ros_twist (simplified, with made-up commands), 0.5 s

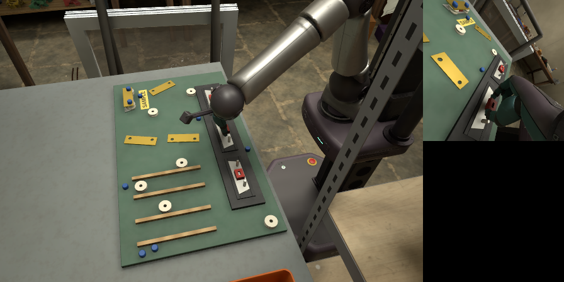R 469 38 57, -21 0 -98, 0 -100 0, 13, tips 16 28 124, 16 66 126, 7 45 63, -10 43 56, -22 42 51. Base. Camera 655 669 737, -15 -65 -75, -97 23 1

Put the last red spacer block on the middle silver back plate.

twist: {linear: {x: 0.000, y: 0.000, z: -0.015}, angular: {x: 0.00, y: 0.00, z: 0.00}}
gripper: {position: 0.000}
thumb: {thumb_x: 0.000, thumb_y: 0.000, thumb_z: 0.000}
index: {index_x: 0.000, index_y: 0.000, index_z: 0.000}
middle: {middle_x: 0.000, middle_y: 0.000, middle_z: 0.000}
ring: {ring_x: 0.000, ring_y: 0.000, ring_z: 0.000}
little: {little_x: 0.000, little_y: 0.000, little_z: 0.000}
cmd_vel: {linear: {x: 0.000, y: 0.000}, angular: {z: 0.000}}
